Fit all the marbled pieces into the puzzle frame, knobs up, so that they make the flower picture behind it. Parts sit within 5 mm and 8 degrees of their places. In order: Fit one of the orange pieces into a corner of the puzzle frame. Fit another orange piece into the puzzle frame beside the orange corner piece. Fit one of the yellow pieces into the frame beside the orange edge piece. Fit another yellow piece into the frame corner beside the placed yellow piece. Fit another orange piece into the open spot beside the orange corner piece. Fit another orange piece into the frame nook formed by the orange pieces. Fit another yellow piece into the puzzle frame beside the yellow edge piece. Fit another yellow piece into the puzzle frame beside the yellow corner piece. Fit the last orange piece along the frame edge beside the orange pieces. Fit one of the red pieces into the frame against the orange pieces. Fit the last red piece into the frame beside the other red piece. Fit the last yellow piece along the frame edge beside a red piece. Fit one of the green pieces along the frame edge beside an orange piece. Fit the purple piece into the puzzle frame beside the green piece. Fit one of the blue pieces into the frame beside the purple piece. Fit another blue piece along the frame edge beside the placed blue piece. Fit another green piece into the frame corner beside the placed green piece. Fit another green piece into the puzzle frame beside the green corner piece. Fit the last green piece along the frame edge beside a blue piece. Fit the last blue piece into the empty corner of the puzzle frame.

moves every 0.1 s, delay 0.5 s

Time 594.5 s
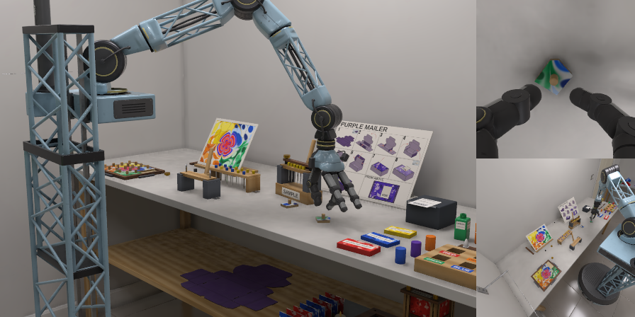C511 R568634729499600501556501417031t500472676i530625657m500526678r470625657e506471755

hold
hold
R500500501
hold
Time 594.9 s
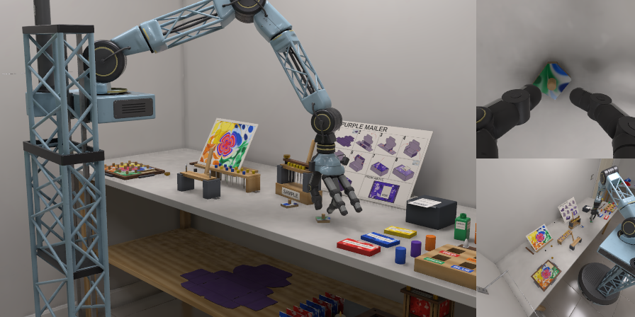C511 R568636729500600500555500416031t500472676i530625657m500526678r470625657e507472755

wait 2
R498502501t500503500m500498500
R497506501t500506500m500495500
R497511501m500495500
R498514501t500506500m500495500
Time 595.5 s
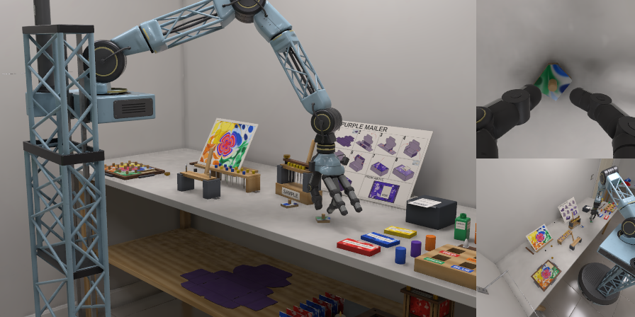C511 R568636729500600500555500416031t500472676i530625657m500526678r470625657e507472756

R499512501t500506500m500495500
R500508500t500506500m500495500
R500503499t500506500m500495500
Rt500506500m500495500
Rt500506500m500495500
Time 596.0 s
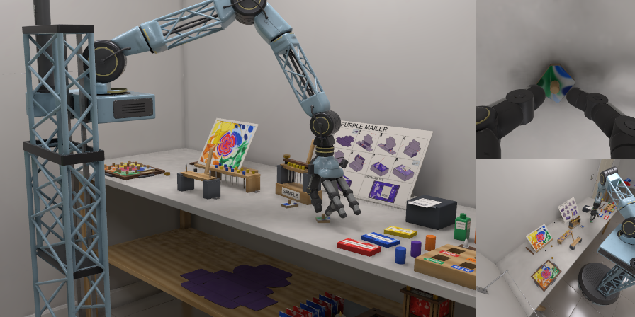C511 R567639730500600500555500417022t500477676i530625657m500522678r470625657e507474756

Rt500501499m500497498
R500502500t500503498i500496503m500492497r500496503
R500500500t500506497i500493506m500488495r500493506
R499491501500499500500t500507497i500493506m500488495r500493506
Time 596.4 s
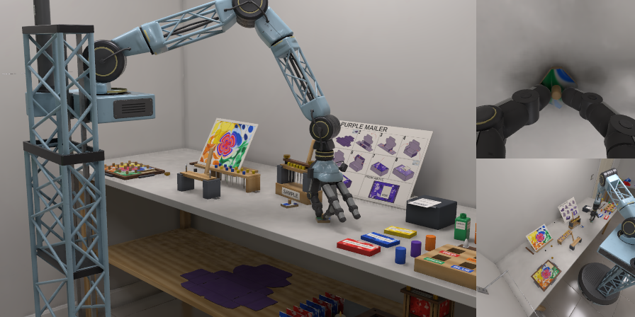C511 R567642730500600500555500417010t500483676i530625657m500517678r470625657e508476755

R496479504500498499500i500492506m500488495r500492506
R488465512500496499500t500505498i500492506m500492497r500492506
R478457522500492500500t500503499i500492505m500495498r500492506
R466458537500487501500i500492505m500494498r500492505
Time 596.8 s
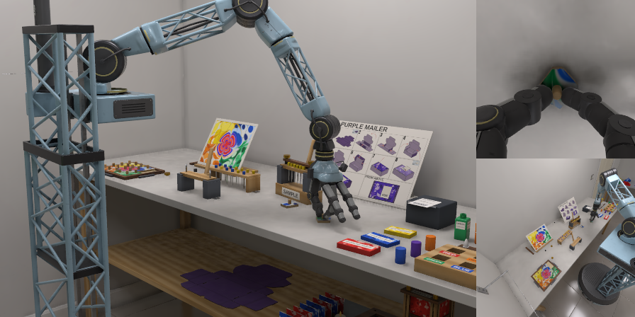C511 R567642730500600500555500417007t500485676i530622659m500516678r470622659e508476755

R454464548500483501500t500504498i500492505m500493497
R446469556500480501500t500505498i500493504m500491497r500495503
R442470559500478501500t500506498i500492504m500490497r500493504
R440471561500477501500t500507498i500492504m500489496r500492504
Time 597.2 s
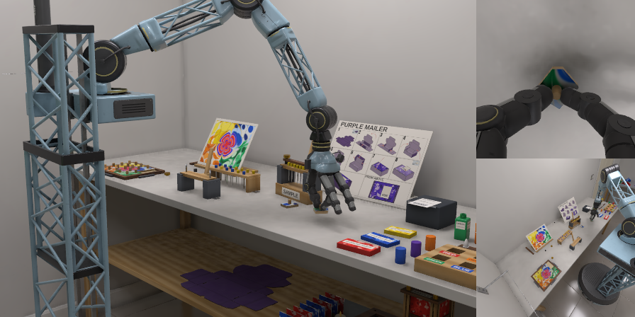C511 R564632733501600500558500419007t500485676i530613666m500515678r470613666e505469756

R440473561500477501500t500508497i500494503m500488495
R440475562500478501500i500496502r500495502
R440476562500478501500i500497502r500496502
R440477562500477501500
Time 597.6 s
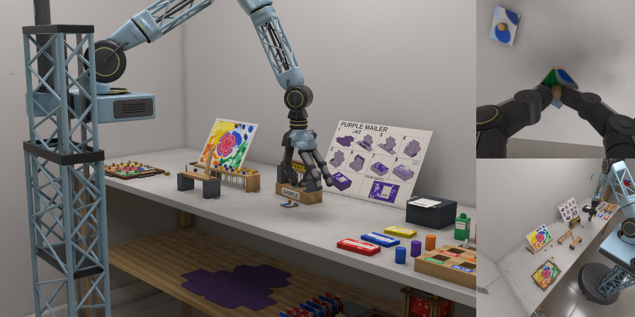C511 R545618752501600500576500435007t500485676i530604672m500515678r470605671e493449764

R440479561500478501500
R442481559500478501500
R443482558500479501500
R444484557500479501500e460484520
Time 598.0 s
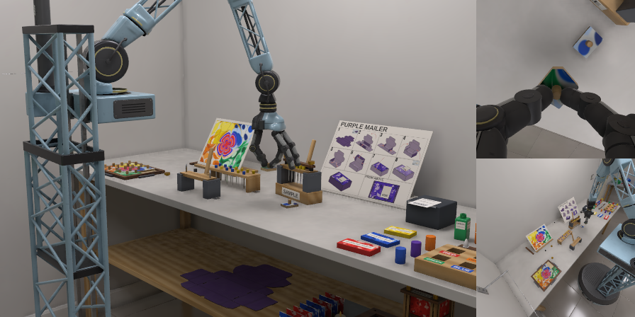C511 R521607776501600500593499462006t500485676i530597675m500515678r470597675e476433775

R445485556500480501500e463487517
R446489556500480501500t500506497i500499500m500490496e465491519
R445493557500479501500r500499500
R442500559500478501500t500503499i500502499m500494498r500502499
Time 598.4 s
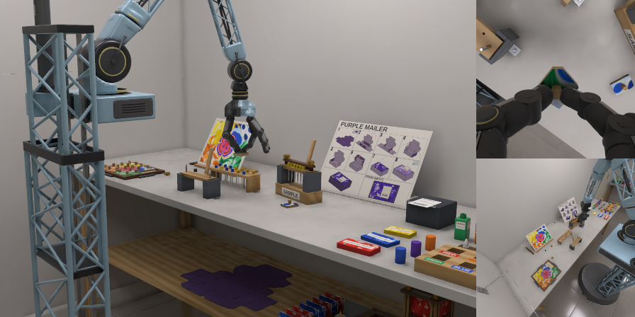C511 R497598800501600500600499493006t500485676i530595676m500515678r470595676e458422787

R441507560500478501500i500507497m500495498r500506497
R441514560500478501500i500509496r500509496
R441518561500478500500i500508496r500508496
R441521561501478500500
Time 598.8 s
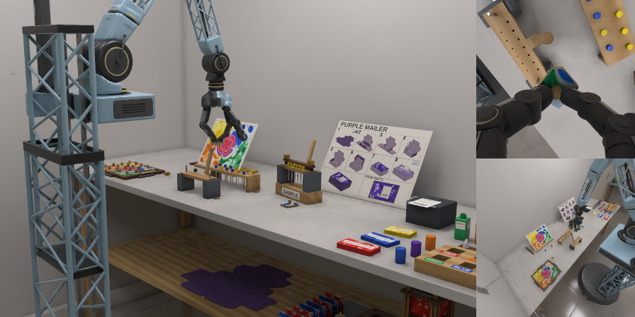C511 R477593820501600500598499518006t500485676i530595676m500515678r470595676e441417795

R440522561501478500500i500503498
R441524560501478501500t500505499i500501499m500493498
R441525560501478501500t500505498i500498501m500492497r500499501
R441527560501478501500t500506498i500495502m500491497r500496502
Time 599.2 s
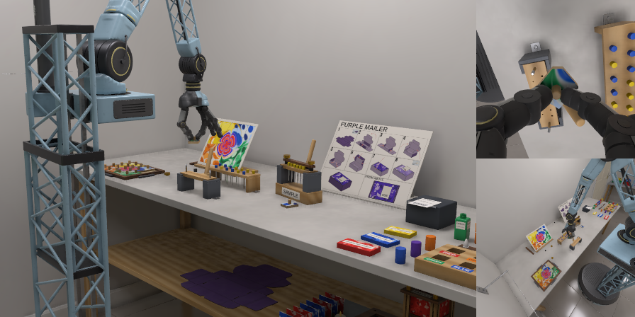C511 R451596847500600499586500551007t500484676i530601673m500515678r470602673e428419809

R442528560501478500500t500507497i500493503m500490496r500494503
R445532557501479500500i500494503m500488495r500495503
R449535551501481500500t500507497i500496502r500495502
R461540540501485500500i500497502r500496502
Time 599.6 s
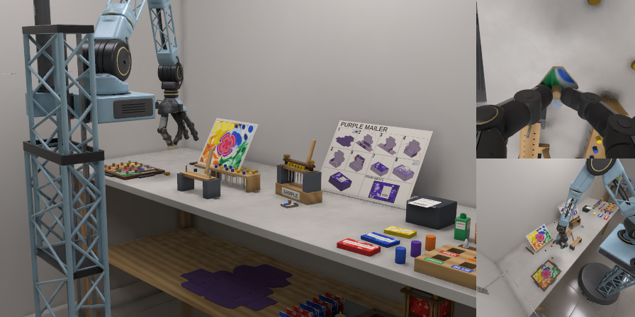C511 R426606871500600499566500575007t500485676i530605671m500515678r470605671e415428827

R473543529501490500500r500497501
R486539516501494500500
R494530507
R500517502
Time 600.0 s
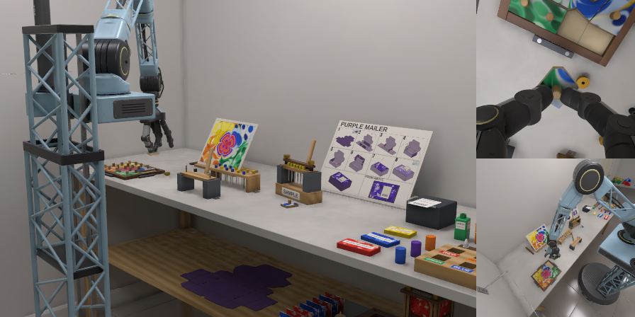C511 R403618895500600499540501592006t500485676i530598675m500515678r470599674e402443842

hold
R502501500501500501500t500505498i500499500m500492497
R501500499t500503499i500503498m500495498r500504498
Ri500507496r500507497
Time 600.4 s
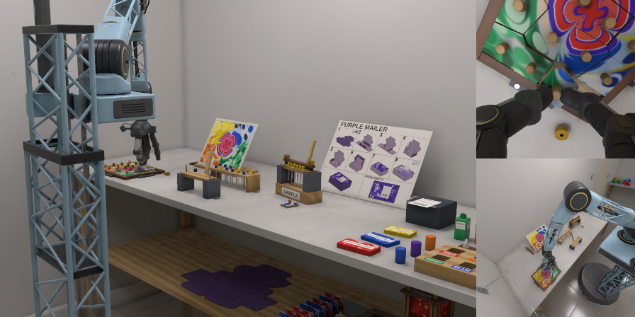C511 R392634905501600499527501596006t500485676i530596676m500515678r470595676e394460854

Ri500509496r500508496
Ri500508496r500507496
hold
R501499499
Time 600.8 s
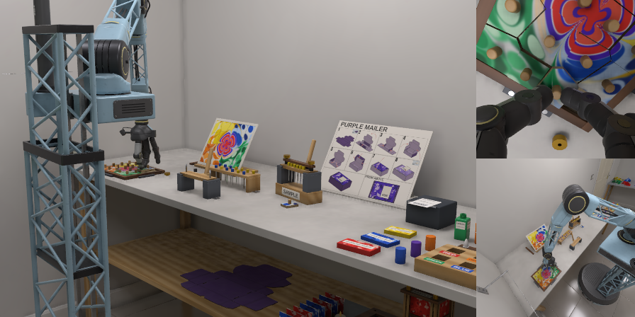C511 R392637905500600500527500596007t500485676i530595676m500515678r470595676e395463856

hold
Ri500502499r500502499
hold
hold
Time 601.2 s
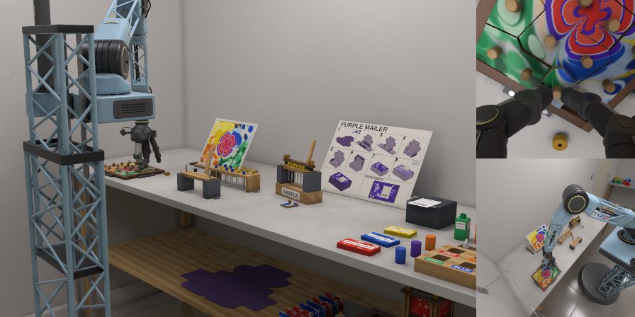C511 R392637905500600500527500596007t500485676i530604671m500515678r470604671e395463856

hold
R501501499500498499500
R502502498500496499500
R501504498
R501504499
R500505500
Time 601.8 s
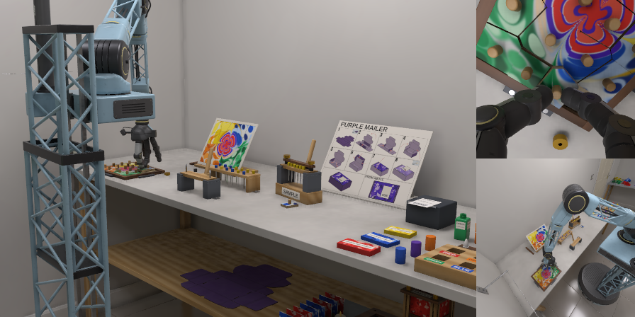C511 R392637905500600500527500596007t500485676i530607670m500515678r470607670e395463856

R500505500
R500505500
R500504500
hold
